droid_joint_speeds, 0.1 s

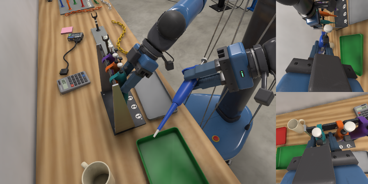R joints -42 26 72 -33 -63 48, 620 130 208, 73 1 -68, 0 -100 0, 44. L joints 36 -11 124 56 -82 -153, 473 272 287, 76 -46 -46, -36 30 -89, 24. Torso joints 801. Base. Camera 687 537 607, -18 -65 -74, -93 35 -8

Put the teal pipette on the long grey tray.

[0.00, -0.01, 0.01, 0.00, -0.01, 0.00, 0.81, 0.00, -0.01, 0.01, 0.00, 0.00, 0.00, 0.81, 0.000, 0.000, 0.000, 0.00]
